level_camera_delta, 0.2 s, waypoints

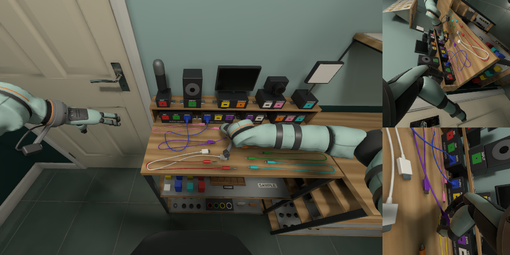R 169 498 384, 38 90 21, -48 0 88, 6, tips 14 26 90, 15 50 92, 6 37 53. L -286 339 300, -17 90 40, -93 0 -37, 81, tips 13 10 103, 18 -89 104, 3 -90 105. Base. Head 0 41. Camera 1364, 0 75 66, 100 0 0

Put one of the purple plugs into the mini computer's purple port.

R503498508500473501494t500507497i501493496m500500500 L500500500 B500500500
